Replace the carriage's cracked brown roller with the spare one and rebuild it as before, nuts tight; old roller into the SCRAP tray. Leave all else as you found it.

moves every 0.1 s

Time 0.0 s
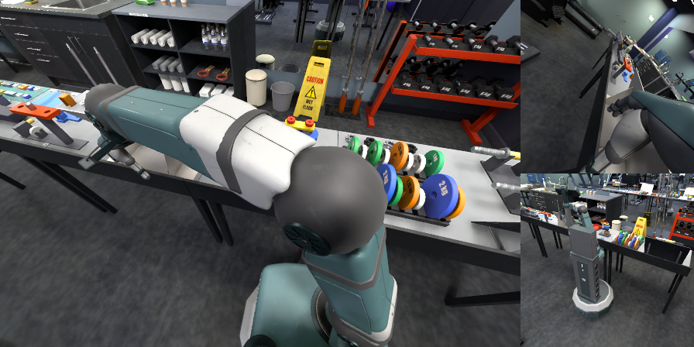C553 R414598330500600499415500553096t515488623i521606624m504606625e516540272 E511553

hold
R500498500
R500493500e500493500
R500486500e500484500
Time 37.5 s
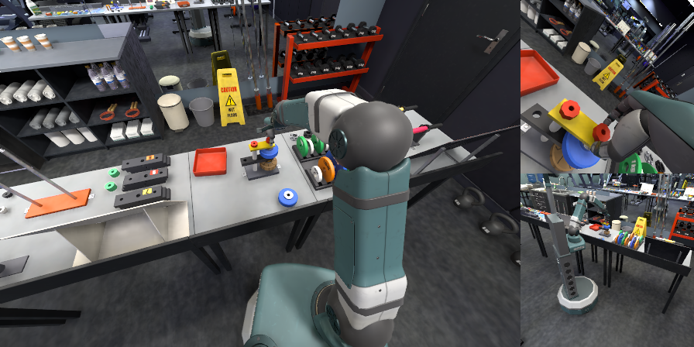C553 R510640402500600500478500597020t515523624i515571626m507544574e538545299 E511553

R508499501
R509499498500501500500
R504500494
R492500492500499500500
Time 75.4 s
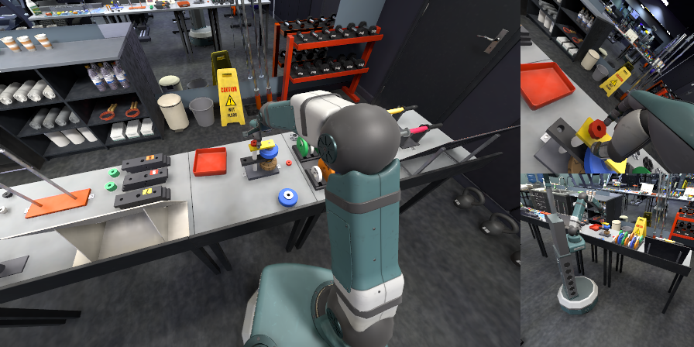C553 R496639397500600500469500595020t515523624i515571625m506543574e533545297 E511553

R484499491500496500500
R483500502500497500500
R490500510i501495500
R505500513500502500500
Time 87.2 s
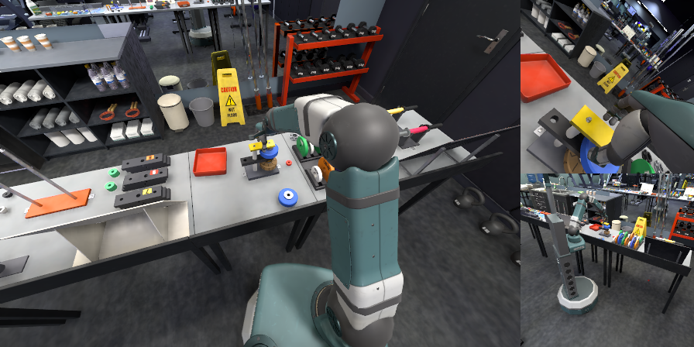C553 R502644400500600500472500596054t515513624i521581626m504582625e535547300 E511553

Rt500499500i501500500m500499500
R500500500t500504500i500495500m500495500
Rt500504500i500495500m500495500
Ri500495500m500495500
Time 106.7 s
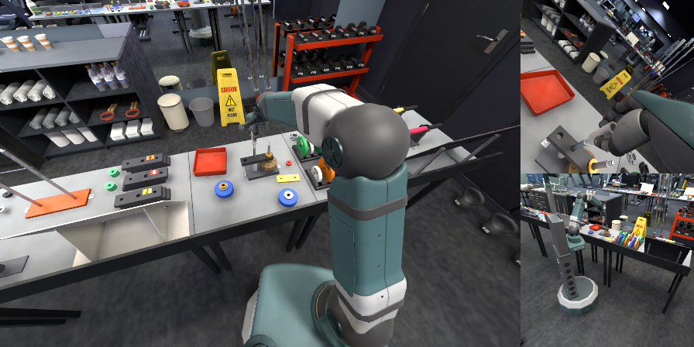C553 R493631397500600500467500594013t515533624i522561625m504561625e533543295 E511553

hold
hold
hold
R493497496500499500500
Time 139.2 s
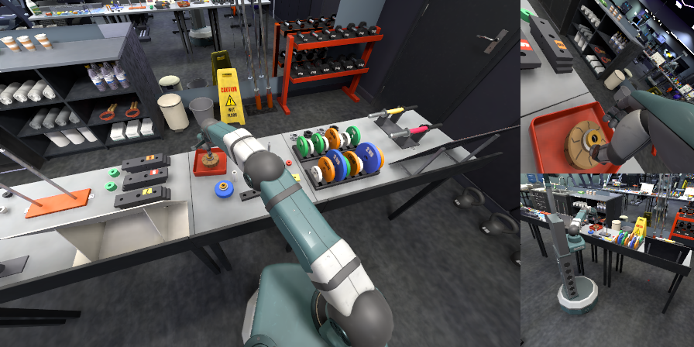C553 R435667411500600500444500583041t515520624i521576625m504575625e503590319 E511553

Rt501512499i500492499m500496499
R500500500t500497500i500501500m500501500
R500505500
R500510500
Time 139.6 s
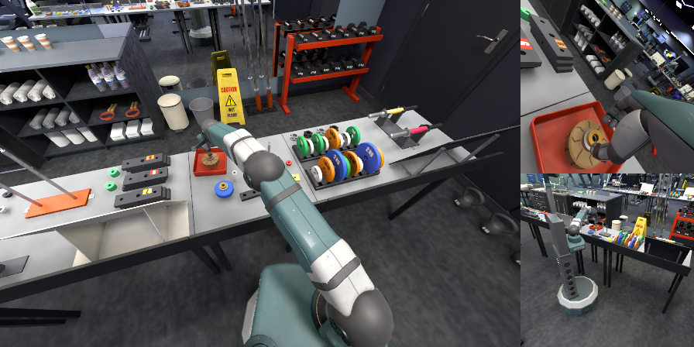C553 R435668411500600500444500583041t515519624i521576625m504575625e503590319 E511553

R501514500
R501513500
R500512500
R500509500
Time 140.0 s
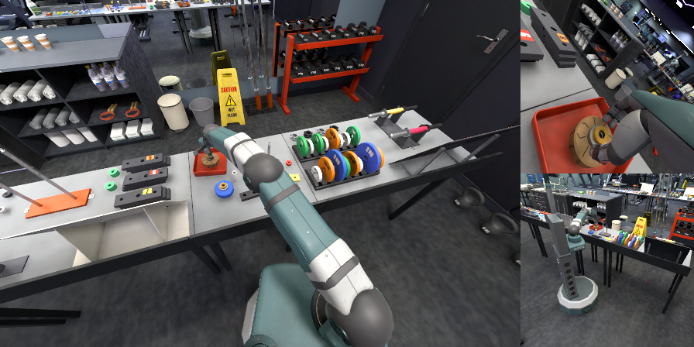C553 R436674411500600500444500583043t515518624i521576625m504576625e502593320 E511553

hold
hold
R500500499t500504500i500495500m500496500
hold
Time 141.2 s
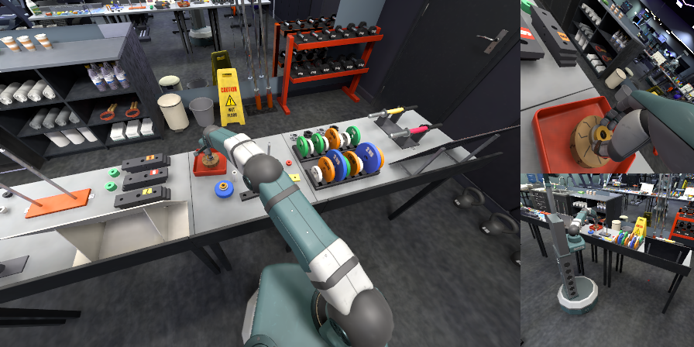C553 R436674411500600500444500583029t515524624i521566626m504571625e502593320 E511553

Rt500506499i500496499m500496499
Rt501510498i499493498m500495499
Rt501509498
Rt501509498i500493498m501495499
Ri500492498
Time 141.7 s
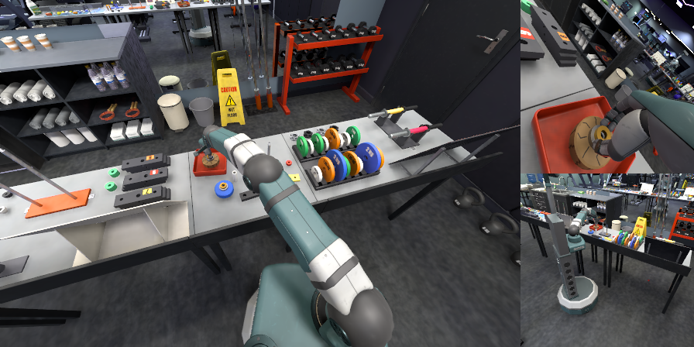C553 R436675411500600500444500583025t515527624i521565625m504567625e502594320 E511553

Rm500497499
hold
R501498499
R505492497
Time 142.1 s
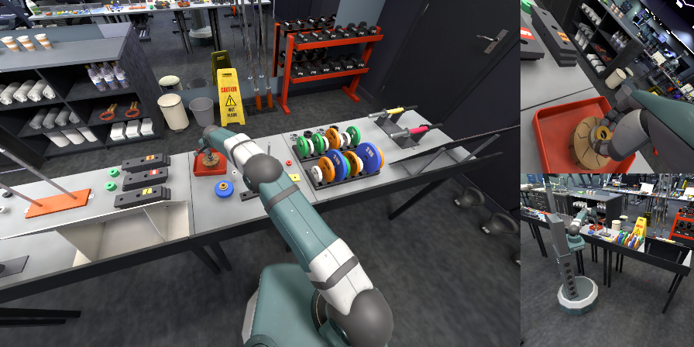C553 R436674410500600500444500583025t515526624i521565625m504567625e502593320 E511553

R511486494500501500500
R524485487500502500500
R537488479500503500500
R545489474500504500500
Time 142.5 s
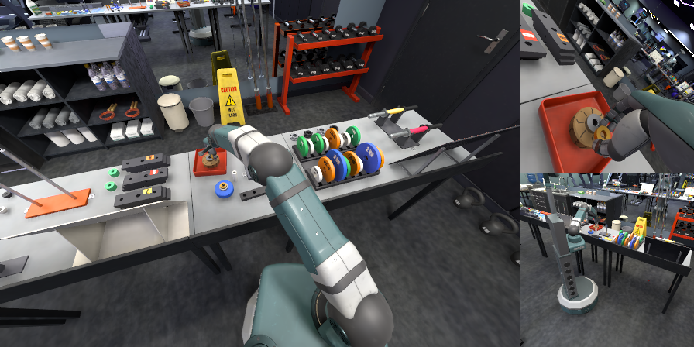C553 R445669405500600500446500584024t515526624i521565625m504566625e507578316 E511553

R548490473500504500500
R548491473499504499500
R548491473499505499500t502510498m500499500
R549490473499505500500
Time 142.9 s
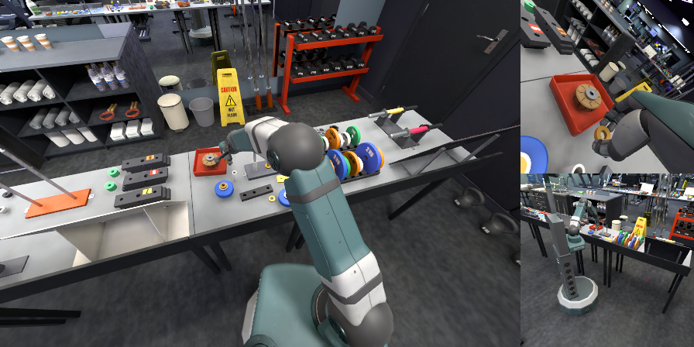C553 R465665393500600500451499587024t515526624i521565625m504567625e517560308 E511553

R549491474500505500500
R548492474499505499500
R549493474499506499500
R549496474499507500500
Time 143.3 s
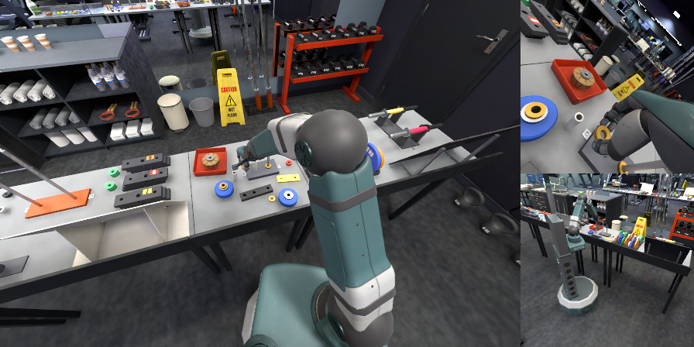C553 R485662382500600501459499591024t516527624i521565625m504567625e527548299 E511553

R549500474499507500500
R550505474499507499500
R550508474499508499500
R549510474500509500500
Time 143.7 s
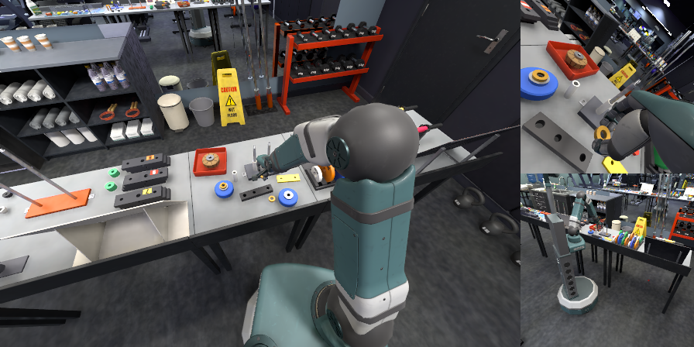C553 R506663370500600500469500595024t516527624i521565625m504567625e535542292 E511553

R549511474500509500500
R548511475499509499500
R544510477499509499500
R533511483500507500500
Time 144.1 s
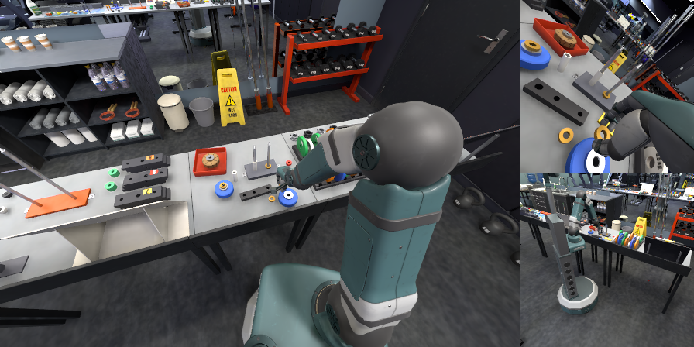C553 R524668360500600500482500598024t516527624i521565625m504567625e542539288 E511553

R522512490500505500500
R511509496t501507498i499493498
Rt501506499i499494499
hold
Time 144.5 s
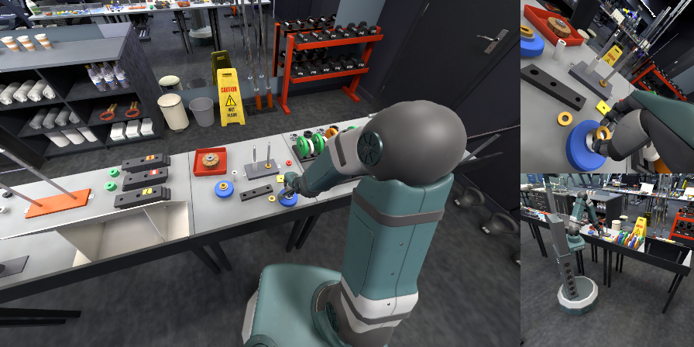C553 R530671357500600500487500599025t516526624i521565625m504567625e543540290 E511553

Rm501499500
hold
hold
R501505500
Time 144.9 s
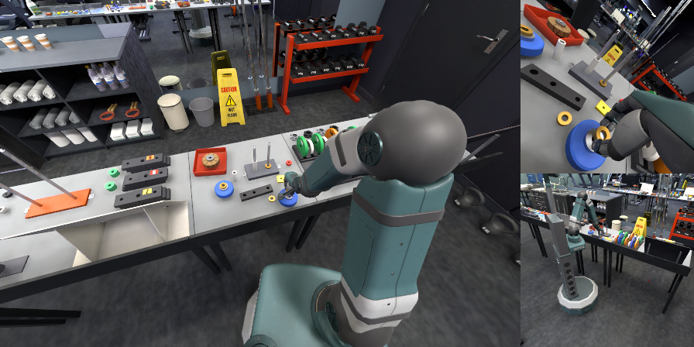C553 R530671357500600500487500599025t516526624i521565626m504567625e543540290 E511553

R501509500
R501510500
R501509500500500500500t500505499i500496499
Rt500502500i500499500m500499500
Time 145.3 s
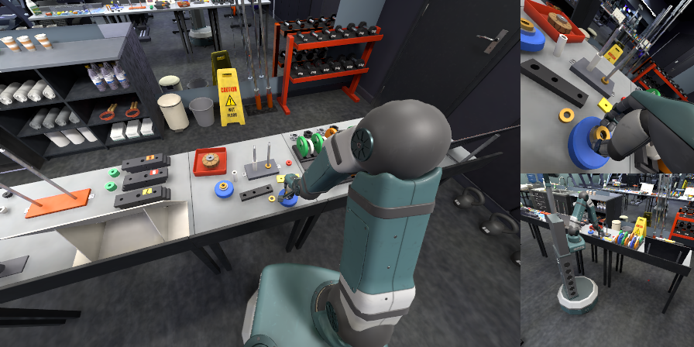C553 R531675357500600500487500599025t516526624i521565626m505567625e543542294 E511553

Rt500499500i500501500m500501500
Rt500497500i500503500m500504500
Rt500495500i500505500m500506500
Rt500491500i500511500m500508500
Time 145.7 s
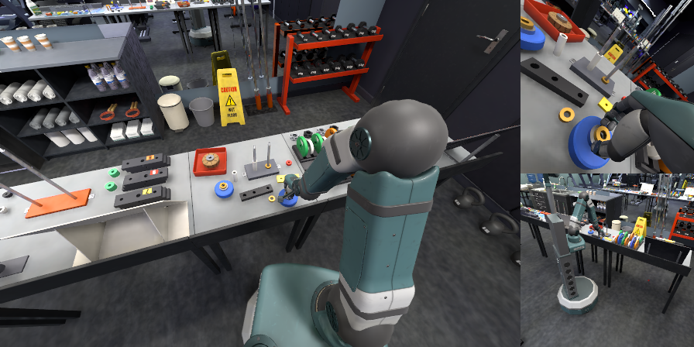C553 R531675357500600500487500599032t516523625i521569626m505570625e543542294 E511553

Rt500495500i500508500
hold
hold
hold
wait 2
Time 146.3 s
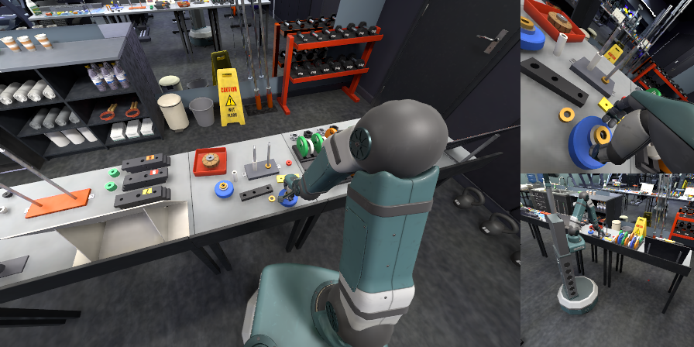C553 R531675357500600500487500599044t516517624i521576626m504576625e543542294 E511553

R500491500t500489500i500510500m500511500
R500481500t500477500i500522500m500523500
R500474499t500475499i500522500m500525500
R500474500500501501500i500515499
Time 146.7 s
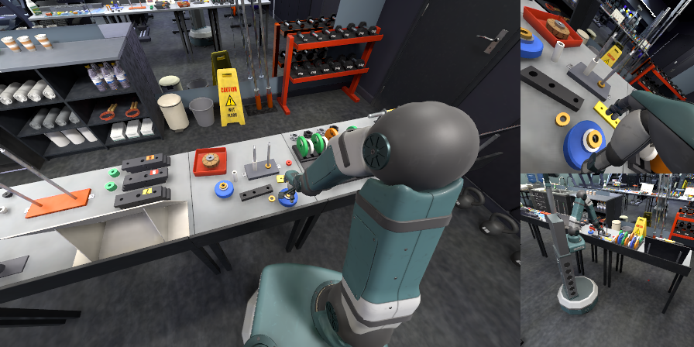C553 R531667357500600500487500599091t516494624i521599626m504600626e544538288 E511553

R501482501499506504500i500507499
R502491501498511507500
R502496500497515510500
R502498499498516511500
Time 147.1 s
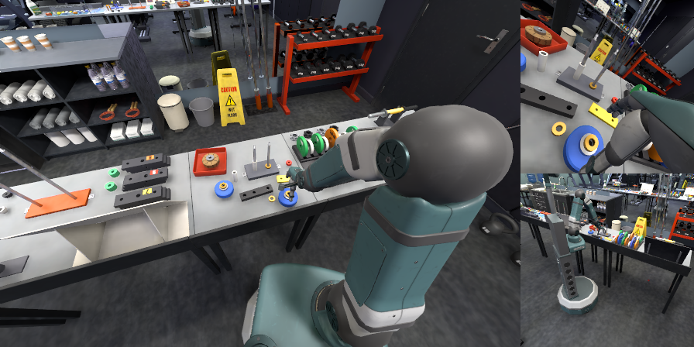C553 R531663357488599498504502600096t515490624i521604625m504604626e545536282 E511553

R502500499499515510500
R502501500499514510500
R502502500499514510500
R503502499500514510500
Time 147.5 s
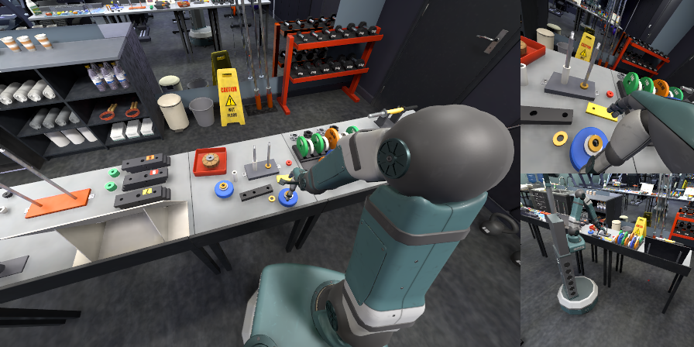C553 R531664357474596501525506597096t515490624i521604625m504604626e545536283 E511553

R503502499501513509500
R502504499501511508500
R501509499
R501512499501502501500
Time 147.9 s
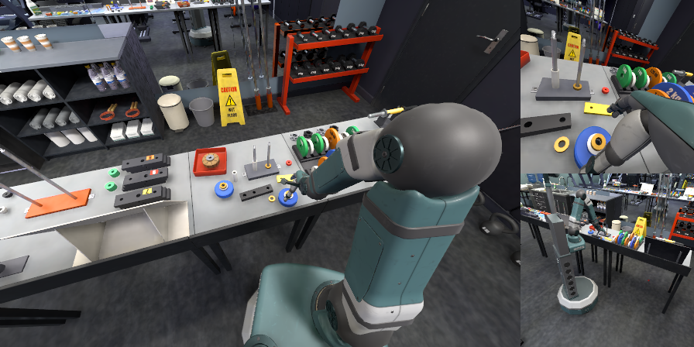C553 R531666356466594506536507593096t515490624i521604625m504604626e546537285 E511553

R501509500
R500503500500500500500
hold
hold
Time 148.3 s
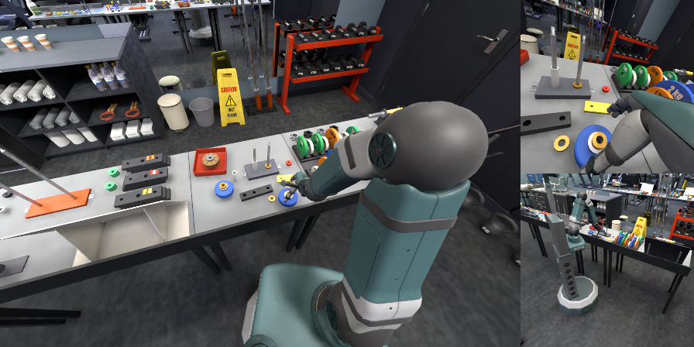C553 R531668356466594507537507593096t515490624i521604625m504604626e545538287 E511553

R500507500
R500515500
R500522501
R500524501
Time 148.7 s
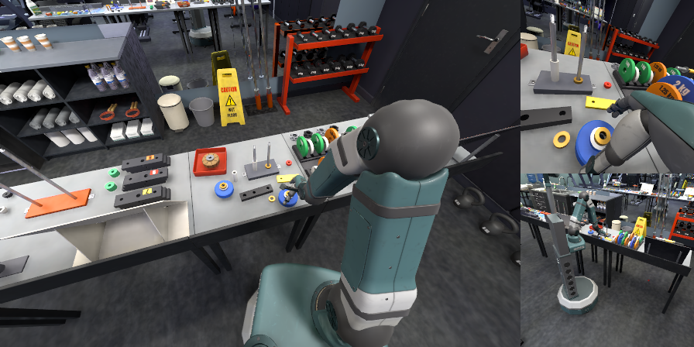C553 R531675357466594506536507593096t515490624i521604625m504604626e545541293 E511553

R500524500
R500522499
R500516500
R500511500t500508501i500494501m500496500
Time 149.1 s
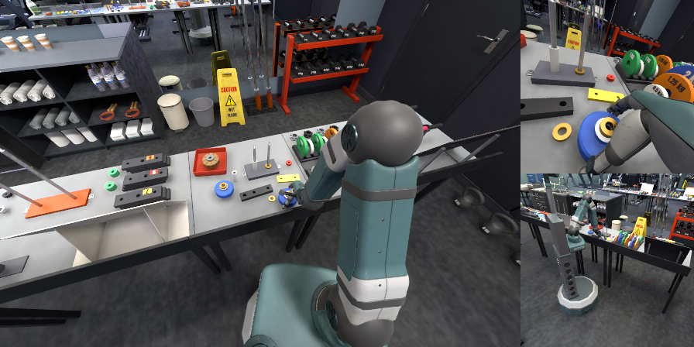C553 R531683357465594506536507593096t516490624i521603625m504604626e544547302 E511553

Ri500493501
Ri500494500m500496500
R500498500t499500500i500496500m500495500
Ri500502500
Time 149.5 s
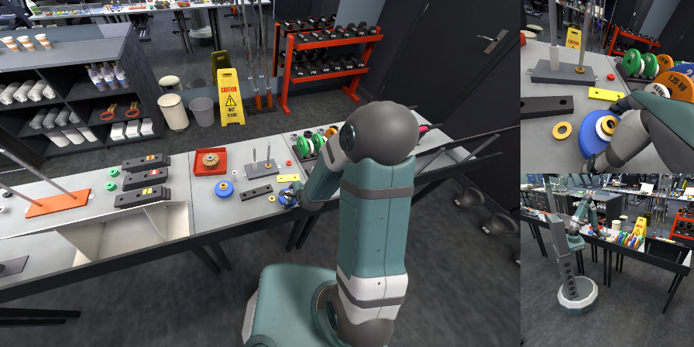C553 R531683357465594507536507593086t515496624i521596625m504597625e544548304 E511553

R500498500t500499500m500495500
R500498500t500504501i500498500m500499500
R500497500t501514502i500490501m500497500
R500496500t501524501i500484501m500494500
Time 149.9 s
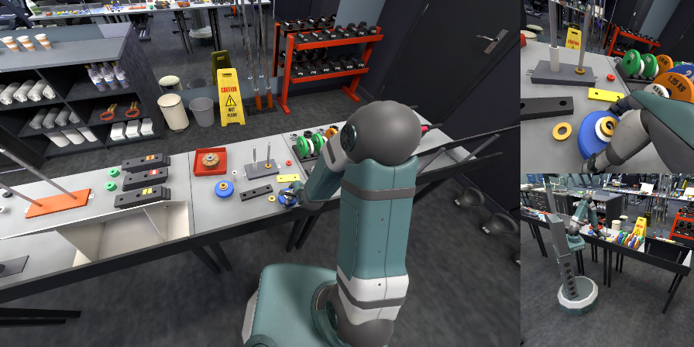C553 R531683357465594506536507593083t515498625i521595626m504597625e544547303 E511553

R500494500t501525501i500484501m500491500
R500492499
R500489499
R501486500m500491500
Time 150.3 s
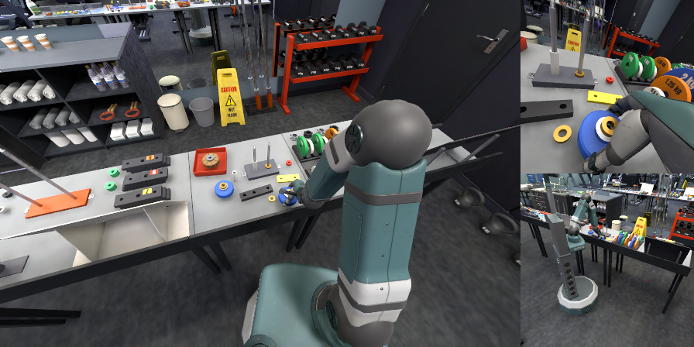C553 R531679356465594506536507593081t515500625i521595626m504596625e544545300 E511553

R501489500i499484501
hold
hold
hold
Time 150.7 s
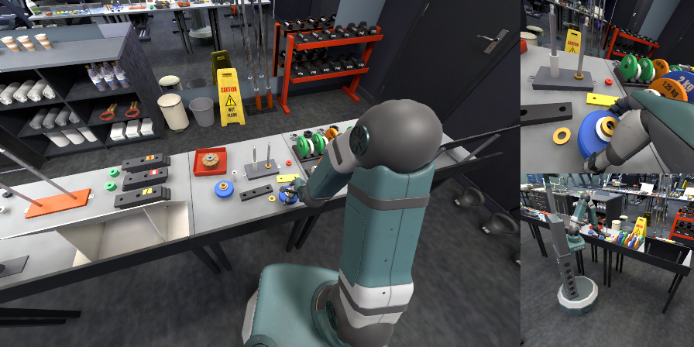C553 R531677356466594506536507593081t515500625i521595626m504596626e544544297 E511553

R499493502
R498485504
R495477511500499500500
R492472518500498500500
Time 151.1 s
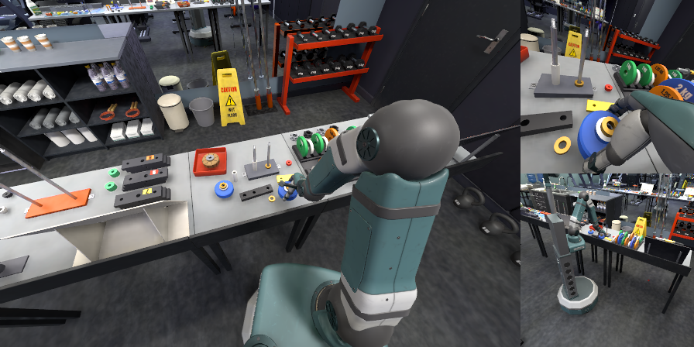C553 R529671360465594506536507593081t515499625i521595626m504596626e544541293 E511553

R489469524500498500500
R487467528500498500500
R486466529500498500500
R486466529501498500500
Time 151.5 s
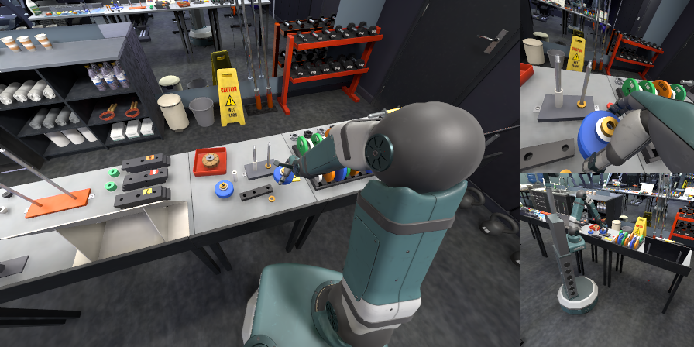C553 R524657371465594505533508594081t515499625i521595626m504596626e544538287 E511553

R487466529501498501500
R486466530
R486466529500498500500
R486467529500498500500
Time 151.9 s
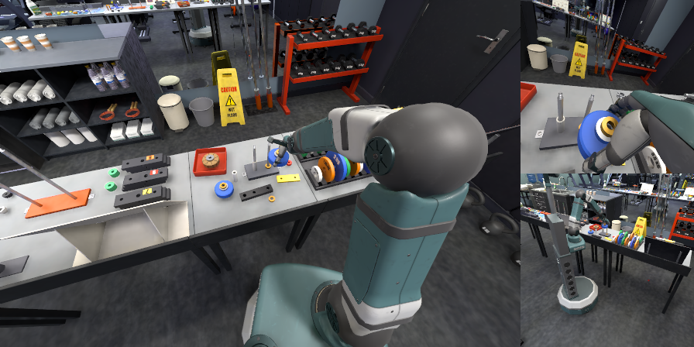C553 R518643384465594504530507595081t515499625i521595626m504596626e543537285 E511553

R486468530
R486470531501499501500
R486477531501498500500t500522500m501491500
R486487529
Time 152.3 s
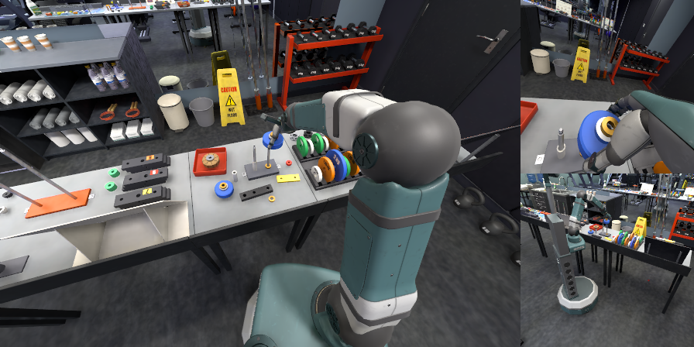C553 R512632397464593503528507596081t514499625i521595626m504596626e541539289 E511553

R490499522
R494506513
R497505505501500500500
R499501501
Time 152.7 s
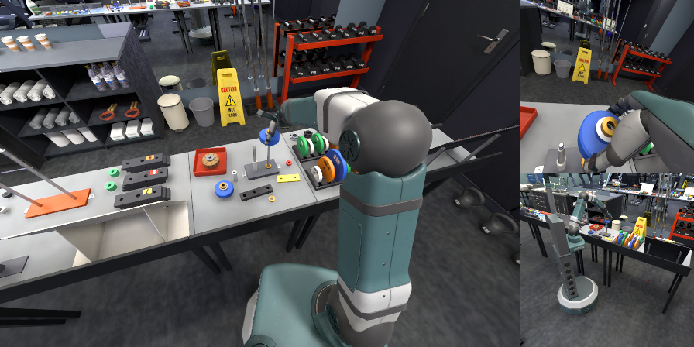C553 R510634402464593503527507596081t514499625i521595626m504596626e540543295 E511553

hold
hold
R501500500
R501502500500500500500
R500504500
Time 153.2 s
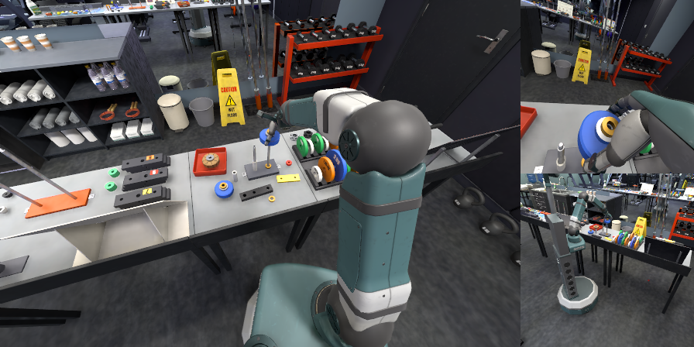C553 R510635402464593503527507596081t514499625i521595626m504596626e540543295 E511553

R500504500
R500504500
R501504499t502522501i499484501
R501504499
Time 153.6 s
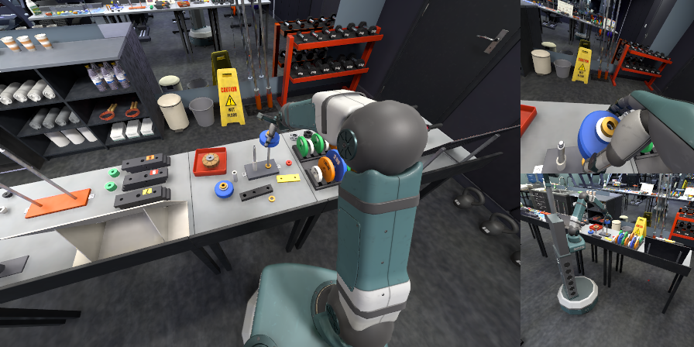C553 R510637402464593503527507596081t514499625i521595626m504596626e540543296 E511553

R501503500
R500504500
R500504500
R500504500
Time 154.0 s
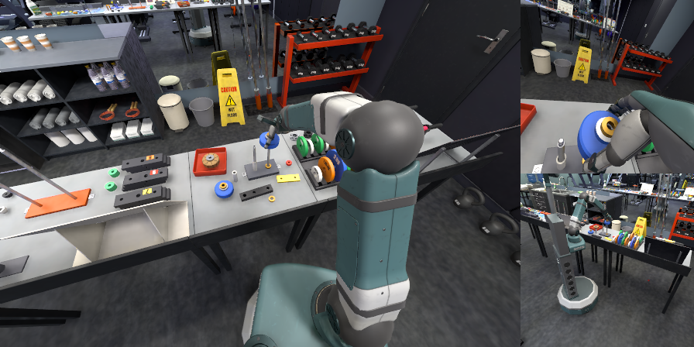C553 R510639402464593503527507596081t514499625i521594626m504596626e539544297 E511553

R500503500
R501504500
R501504499
R500503499
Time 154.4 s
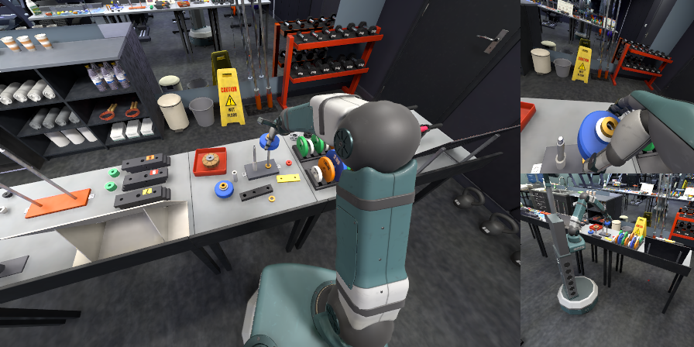C553 R510641402464593503527507596081t514499625i521594626m504596626e539545298 E511553

hold
R500499500
hold
hold
R500506500
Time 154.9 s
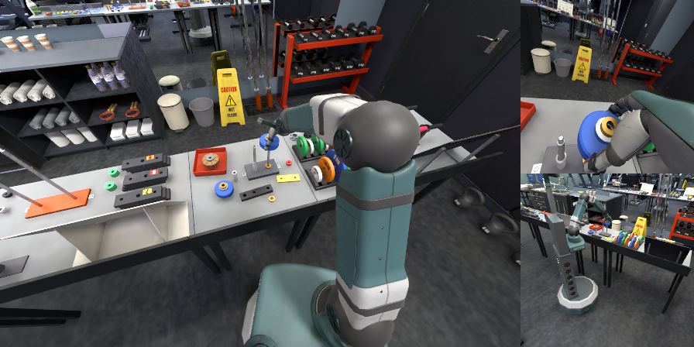C553 R510641402464593503527507596081t514499625i521594626m504596626e539545298 E511553

R500515500
R500526500
R500533500
R500537499
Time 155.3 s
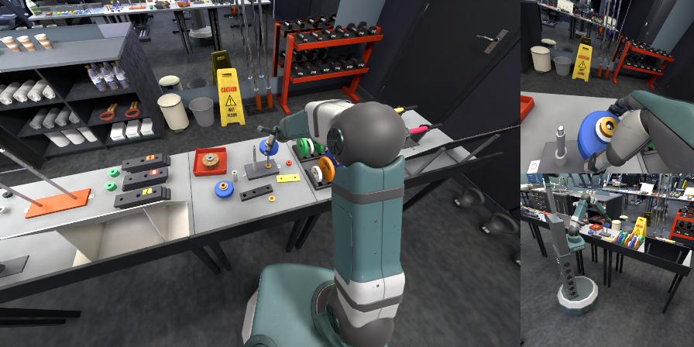C553 R510651402464593503527507596081t514499625i521594626m504596626e538548303 E511553

R500538500
R500538500
R500536500
R500528500
